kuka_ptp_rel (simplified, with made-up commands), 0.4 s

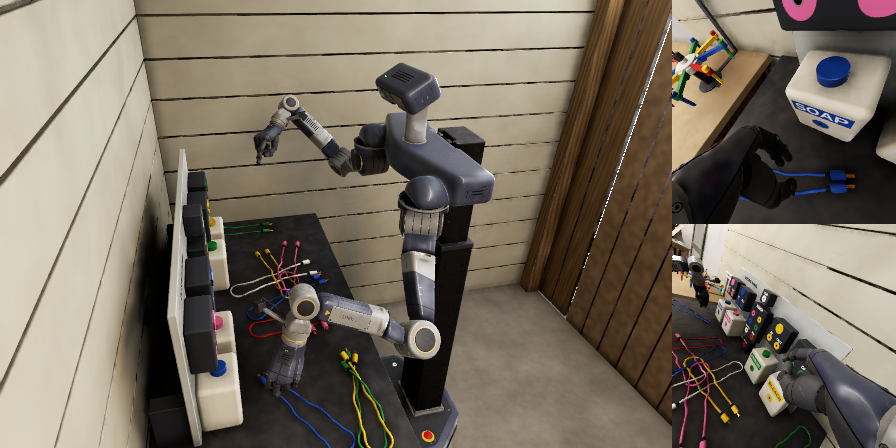R joints 82 69 -38 80 105 -103 -35, 407 -428 333, 12 32 -94, 76 58 30, 0, tips 33 78 94, 29 110 121, 6 41 64, -10 38 59, -22 37 54. L joints 66 45 -63 94 29 -96 66, 487 366 85, -2 -34 -94, -52 -80 30, 22, tips 15 -28 124, 24 -65 125, 6 -66 125, -10 -40 66, -21 -39 60. Torso joints 605. Base. Camera 567 1184 1014, -22 -83 -51, -97 24 2

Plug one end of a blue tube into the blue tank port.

R: PTP_REL {A1 -0.02, A2 0.05, A3 0.01, A4 -0.03, A5 0.02, A6 -0.01, A7 0.02}
L: PTP_REL {A1 5.94, A2 -3.67, A3 -8.55, A4 6.69, A5 -6.21, A6 9.72, A7 -7.81}
L: GRIP(24.1)
